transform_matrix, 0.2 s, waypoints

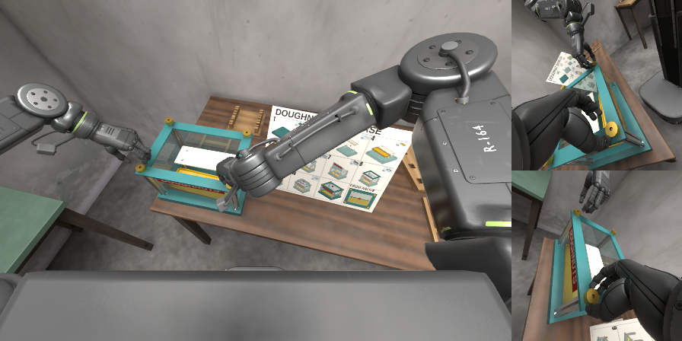R 360 70 211, 0 1 -100, 78 63 0, 21, tips 10 22 104, 21 55 105, 3 56 105, -8 36 47, -18 35 43. L 421 331 236, -1 0 -100, -1 100 0, 34, tips 13 -16 104, 20 -63 106, 5 -63 105, -8 -34 55, -18 -33 50. Base. Head 0 58. Camera 123 2 669, 52 0 -85, 0 -100 0
right matrix: -0.627 0.779 -0.002 0.360 0.779 0.627 0.005 0.070 0.006 0.001 -1.000 0.211; gripper: 0.021; thumb: 0.010 0.022 0.104; index: 0.021 0.055 0.105; middle: 0.003 0.056 0.105; ring: -0.008 0.036 0.047; little: -0.018 0.035 0.043
left matrix: -1.000 -0.014 -0.005 0.421 -0.015 1.000 0.003 0.331 0.005 0.003 -1.000 0.236; gripper: 0.034; thumb: 0.013 -0.016 0.104; index: 0.020 -0.063 0.106; middle: 0.005 -0.063 0.105; ring: -0.008 -0.034 0.055; little: -0.018 -0.033 0.050
base: 0.000 0.000 0.000
head: 0.000 1.018

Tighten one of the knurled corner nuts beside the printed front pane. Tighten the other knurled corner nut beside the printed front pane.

right matrix: -0.627 0.779 -0.002 0.363 0.779 0.627 0.005 0.070 0.006 0.001 -1.000 0.235; gripper: 0.033; thumb: 0.011 0.015 0.104; index: 0.020 0.062 0.105; middle: 0.004 0.062 0.105; ring: -0.008 0.035 0.049; little: -0.018 0.034 0.044
left matrix: -0.976 -0.219 -0.006 0.435 -0.219 0.976 0.000 0.328 0.006 0.002 -1.000 0.248; index: 0.020 -0.063 0.105; little: -0.017 -0.033 0.049
base: 0.000 0.001 0.000
head: -0.005 1.011
